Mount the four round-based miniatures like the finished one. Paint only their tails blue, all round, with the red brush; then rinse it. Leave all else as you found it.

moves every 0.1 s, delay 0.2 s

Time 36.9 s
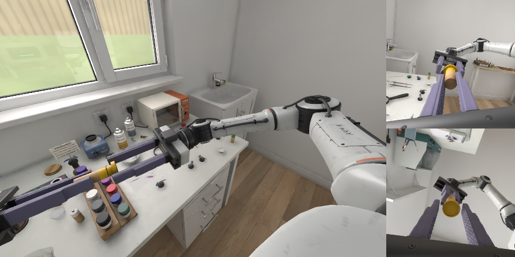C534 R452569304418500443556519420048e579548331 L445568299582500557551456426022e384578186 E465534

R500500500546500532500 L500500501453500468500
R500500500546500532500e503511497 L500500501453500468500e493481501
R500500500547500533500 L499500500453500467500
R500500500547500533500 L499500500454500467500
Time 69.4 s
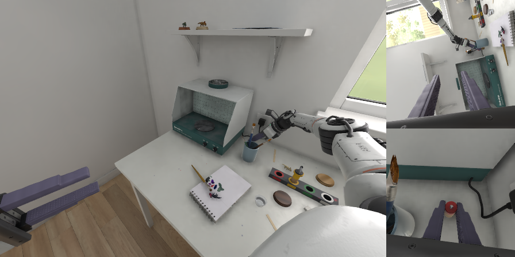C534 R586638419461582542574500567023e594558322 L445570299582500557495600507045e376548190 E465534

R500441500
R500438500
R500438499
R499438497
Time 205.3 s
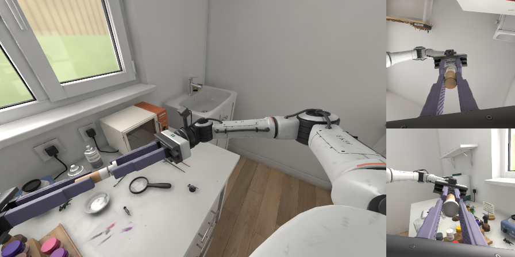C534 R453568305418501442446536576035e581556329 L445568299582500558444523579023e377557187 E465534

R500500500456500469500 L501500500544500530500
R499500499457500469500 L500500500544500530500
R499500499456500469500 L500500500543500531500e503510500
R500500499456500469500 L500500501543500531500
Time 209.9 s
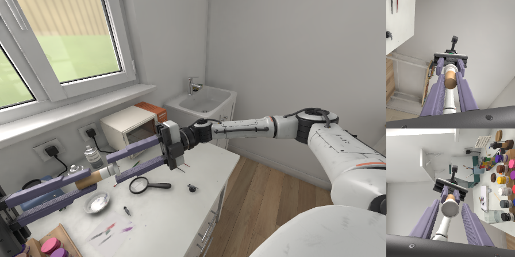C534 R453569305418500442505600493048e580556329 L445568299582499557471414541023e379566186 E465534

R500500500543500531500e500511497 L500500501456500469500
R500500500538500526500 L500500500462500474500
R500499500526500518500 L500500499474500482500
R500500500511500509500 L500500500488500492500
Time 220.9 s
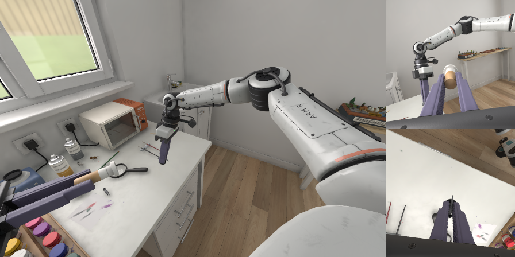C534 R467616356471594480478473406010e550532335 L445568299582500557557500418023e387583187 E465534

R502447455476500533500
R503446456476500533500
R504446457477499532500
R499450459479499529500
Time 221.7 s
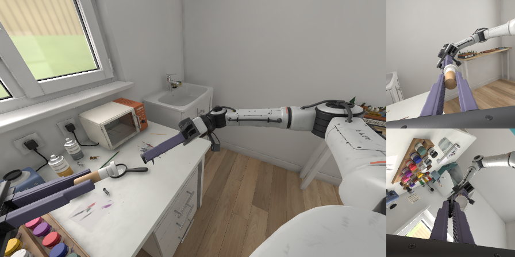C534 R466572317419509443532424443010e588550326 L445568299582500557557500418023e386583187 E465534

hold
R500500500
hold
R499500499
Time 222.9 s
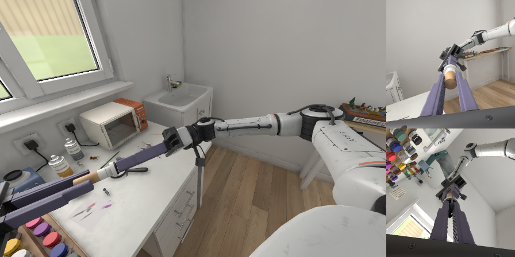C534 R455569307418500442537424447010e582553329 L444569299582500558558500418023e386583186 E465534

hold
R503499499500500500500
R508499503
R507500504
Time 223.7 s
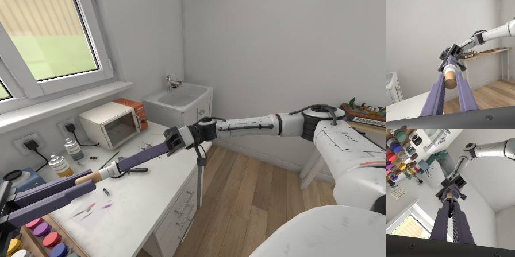C534 R456569307418500443537424447010e583553329 L445569299582500557557500418023e387584187 E465534

B502500505
B504500513
R501500502 B505500523
L497500499 B507500532
R501500501 B509500540
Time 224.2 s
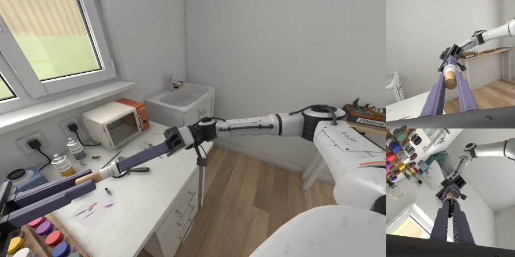C534 R456569307418500443537424447010e583553329 L445569299582500557557500418023e387584187 E465534

B511501548
L497501499 B512501555
B514501562
R501500501 B515501567
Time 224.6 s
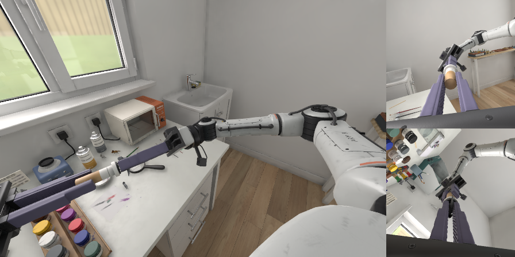C534 R456569307418500443537424447010e583553329 L445569299582500557557500418023e386584187 E465534

B516501572
B517501575
B518501578
R501500502 B518501579
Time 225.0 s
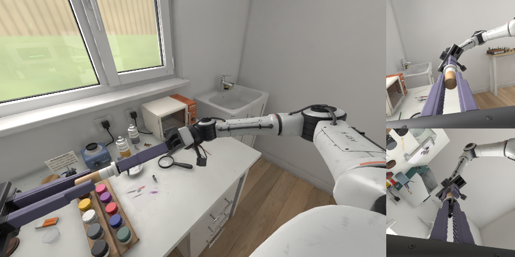C534 R456569307418500442537424447010e583553329 L445569299582500557557500418023e387584186 E465534

B517501579
L498500499 B517502578
B517502577
B517501574
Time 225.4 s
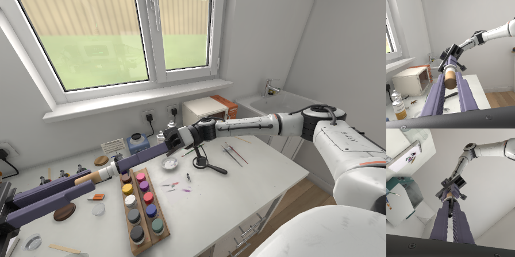C534 R456569307418500442537424447010e583553329 L445569299582500557557500418023e387584186 E465534

B516501569
B514501564
B513501558
B511500551
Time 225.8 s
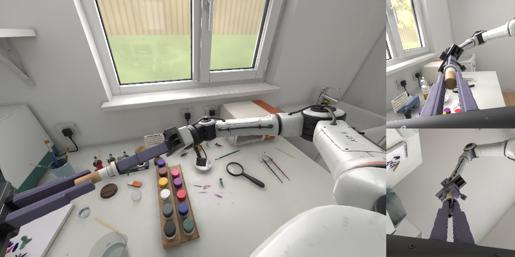C534 R456569307418500442537424447010e583553329 L445569299582500557557500418023e387584186 E465534

B510500544
R503500502 B508500536
B506500527
B504500517
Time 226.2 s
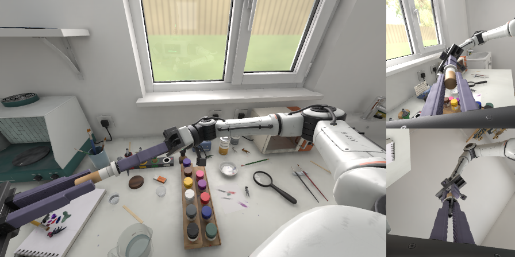C534 R456569307418500442537424447010e583553329 L445569299582500557557500418023e387584186 E465534

R503500503 L499500500500500500500 B502500508
hold
hold
hold
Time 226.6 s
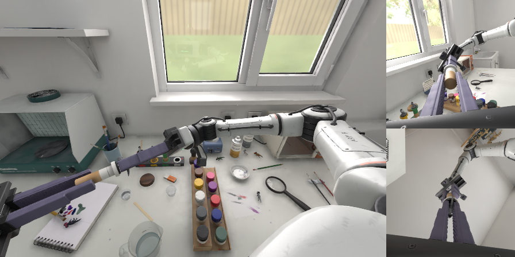C534 R456569307418500442537424447010e583553329 L445569299582500557557500418023e387584187 E465534

hold
R500500500 L500500500500500500523
hold
hold
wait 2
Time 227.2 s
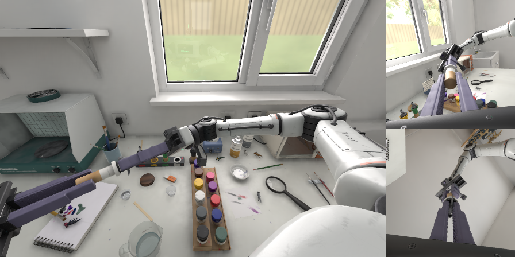C534 R456569307418500443537424447010e583553329 L445569299582500557557500418023e387584187 E465534

hold
hold
R510500507
R524500517
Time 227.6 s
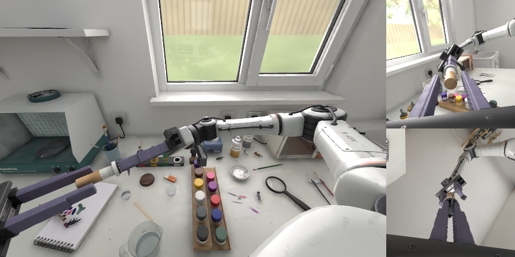C534 R456569307418500443537424447010e583553329 L445569299582500557557500418046e387584187 E465534

R533503528511499504500
R534507534526497508500
R525510534537496511500
R514513529543494513500
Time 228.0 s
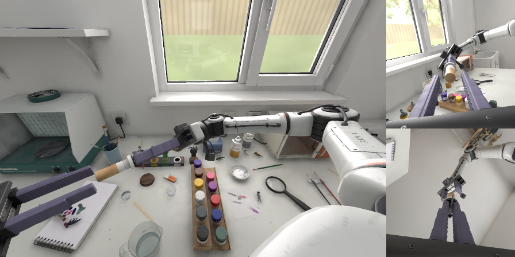C534 R465569314418502443539428442010e588552326 L445569299582500557557500418046e387584187 E465534

R506514525546491514500
R502513523546490514500
R501513522545487514500
R501513521545484513500e489494506
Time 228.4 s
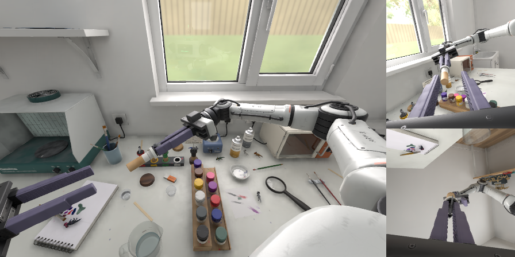C534 R473575327421523443555483418010e589550326 L445569299582500557557500418046e387584187 E465534

R500513521544481513500e486492507
R501513521543479512500e485497507
R501513521542476511500e485499506
R502514521540474510500e483495507
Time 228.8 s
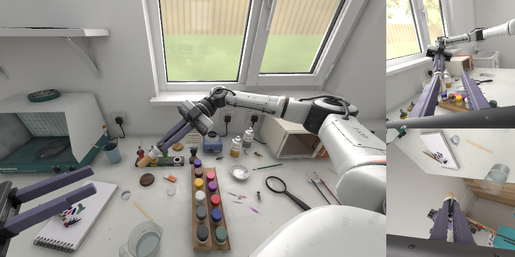C534 R473581337428545448569546444010e584548329 L445569299582500557557500418046e387584187 E465534

R502513522539472509500e482494507
R502513522538470508500
R502512522536467507500
R502511522534465506500
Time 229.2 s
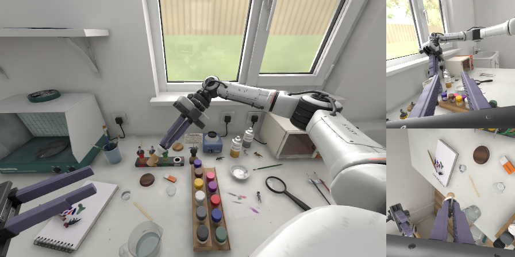C534 R474586347438565456568572512010e576546332 L445569299582500557557500418046e387584187 E465534

R502512522533463505500
R503512522531462503500
R503511522529460502500
R503511522527458501500
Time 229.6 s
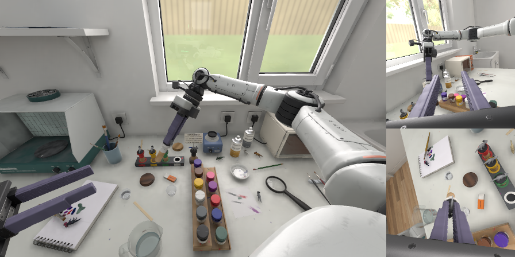C534 R475591357453581466537553576010e567544334 L445568299582500557557500418046e387584187 E465534

R503511522525457499500
R503511522523457497500
R503511523521455496500
R503512523518454495500
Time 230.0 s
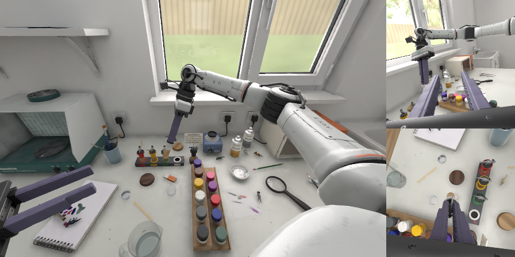C534 R476596366470593477478516596010e556543336 L445568299582500557557500418046e387584187 E465534

R503516522516454493500
R503522523515454492500
R503529519511462492500
R502534513507474494500
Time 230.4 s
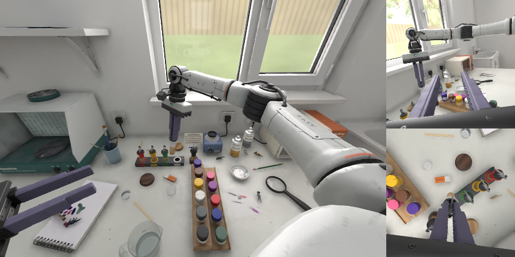C534 R478602376489599490421497562010e543541335 L445568299582500557557500418046e387584187 E465534

R501525506504486497500
R500510502
R500501500500499500500
hold
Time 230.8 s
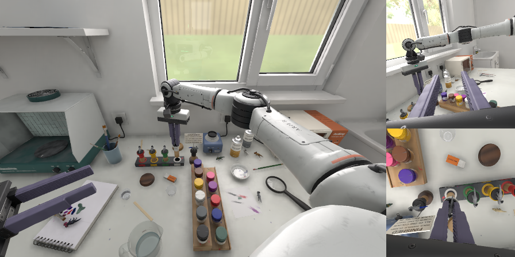C534 R479615382500600500403500524010e536545334 L445568299582500557557500418046e387584187 E465534

hold
R499509500
R499517500
R500520500
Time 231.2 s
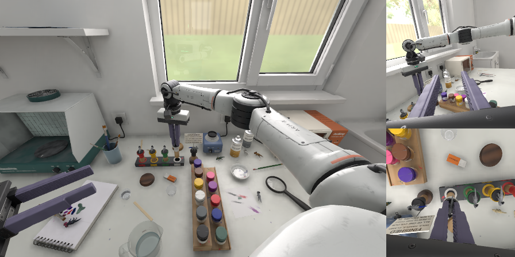C534 R479615383500600500403500523010e536546334 L445568299582500557557500418046e387584187 E465534

R501517500
R501513500
R500511500
hold
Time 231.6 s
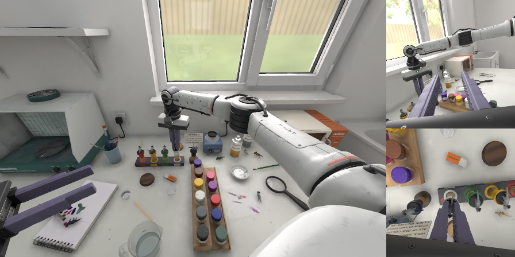C534 R479623383500600500403500523010e535549334 L445568299582500557557500418046e387584187 E465534

R500501500
hold
hold
R500501500500500500512 L500500500500500500515
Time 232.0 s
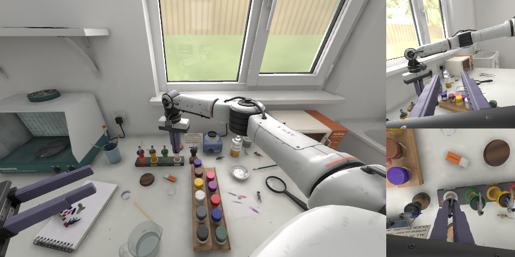C534 R479625383500600500403500523010e535550334 L445568299582500557557500418046e387584187 E465534

hold
hold
hold
hold
hold
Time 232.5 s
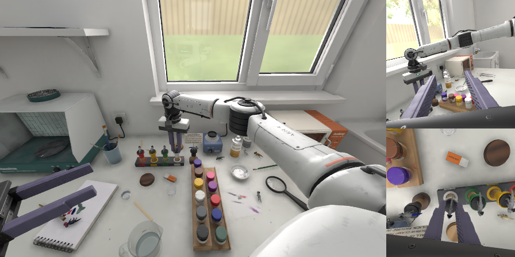C534 R479626383500600500403500523022e535551334 L445568299582500557557500418061e387584187 E465534

R500492500 L502506502
R500479500 L507515505
R500471500e504482501 L512524508
R500473500 L514530510
